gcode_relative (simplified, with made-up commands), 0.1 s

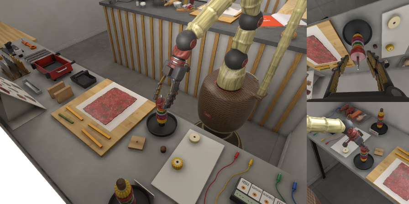R 618 5 181, 47 0 -88, -1 100 0, 63. Base. Camera 1024 493 759, -43 -59 -68, -78 62 -4

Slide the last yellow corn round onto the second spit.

G91 G1 X-2.3 Y0.0 Z0.7
